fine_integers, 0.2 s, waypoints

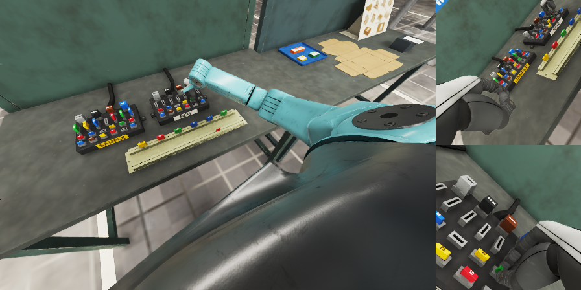R 644 -291 56, 8 -1 -100, 98 -18 8, 0, tips 14 40 123, 17 54 125, 1 52 124. L 364 303 238, 0 0 -100, -91 42 0, 0, tips 33 -78 95, 29 -110 121, 6 -40 64. Base. Camera 109 -41 528, 43 -33 -84, -61 -80 0
64439,-29057,5610,23660,19692,827,0,1414,4004,12349,1697,5387,12525,125,5166,12398,36379,30350,23794,-16898,26482,-15,0,3256,-7816,9467,2865,-10964,12132,565,-3991,6372,0,0,0

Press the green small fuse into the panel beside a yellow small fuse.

64176,-29386,4174,23747,19700,615,0,2059,6952,10890,1898,3438,11642,544,3921,11697,36479,30244,23788,-16900,26486,8,0,3254,-7843,9473,2857,-10872,12131,548,-4033,6402,-3,-8,-3
